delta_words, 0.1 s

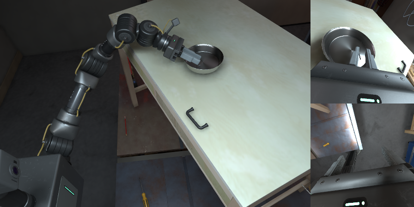R -87 774 -155, 0 100 0, 8 0 -100, 110. L 107 577 667, 86 40 -31, -23 -23 -95, 20. Camera 2244, -7 78 63, 100 9 0

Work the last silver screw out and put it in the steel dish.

R right 0 L left 1 up 5 tipaway 0
